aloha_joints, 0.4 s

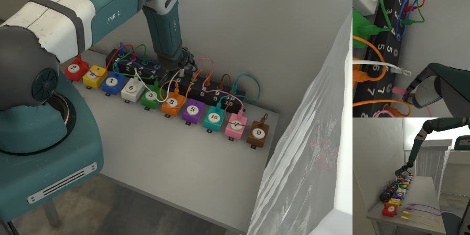R joints -25 84 74 -35 -59, 687 269 839, 66 -26 -70, 37 93 1, 0, tips 15 37 124, 16 56 126, 6 44 69. Torso joints 832. Base. Camera -12 -411 1653, 46 48 -75, 79 -60 9
[-0.435, 1.471, 1.299, -0.608, -1.030, 0.00, 0.015, 0.037, 0.124, 0.016, 0.056, 0.126, 0.006, 0.044, 0.069, 0.832, 0.000, 0.000, 0.000]

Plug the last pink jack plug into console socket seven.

[-0.436, 1.530, 1.240, -0.604, -1.030, 0.00, 0.016, 0.047, 0.120, 0.018, 0.045, 0.122, 0.006, 0.044, 0.065, 0.831, 0.000, 0.000, 0.000]
